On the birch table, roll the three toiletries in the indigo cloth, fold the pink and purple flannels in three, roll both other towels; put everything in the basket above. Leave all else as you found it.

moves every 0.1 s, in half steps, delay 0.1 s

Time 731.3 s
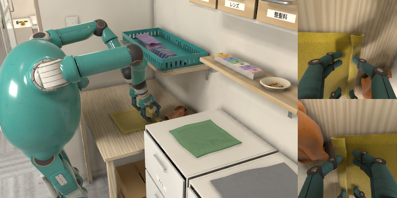C526 R502709626528595516413532464025t500478645i512521647m488520647e483601563 L490709656531595509588468536025t500521645i512479646m488480646e432598681

R486502493497500505500 L487500494497500505500
R487500494497500507500 L488500492497500507500
R491500496497500507500 L491500496497500507500
L495502497
hold
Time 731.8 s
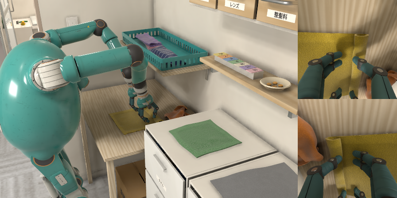C526 R499710624522597513411526463025t500478645i512521647m488520647e483601562 L487709654525597506589474537025t500521645i512479646m488480646e432598682

L500500500
hold
Rt500498500i500502500m500502500 Lt500502500i500498500m500498500
R500496500503500493500e496486509 L499496502503500495500
R498494499506500487500t500496500i500504500m500504500e491478514 L499494502506500487500t500504500i500496500m500496500e497494505
R498492499505500485500 L500492500508500484500
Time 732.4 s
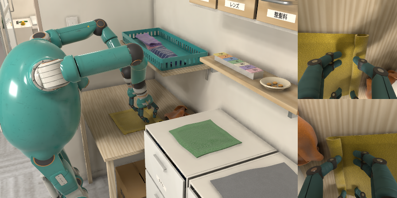C526 R499709624527595515412531463029t500476645i512522647m488522647e482599564 L486708654529595508588470536029t500523645i512478646m488478646e432597682

R502492501505500485500t500497500i500504500m500504500 L502492501507500486500t500504500i500496500m500496500
R509494504503500493500t500496500i500504500m500504500 L510494502t500504500i500496500m500496500
R516496508499502502500i500504500m500504500 L517498506499500502500t500504500i500496500m500496500
R523498508497502507500t500495500i500505500m500505500 L522500510497500507500t500505500i500495500m500495500
R524500509498500510500e501506503 L523500511496500509500m500496500
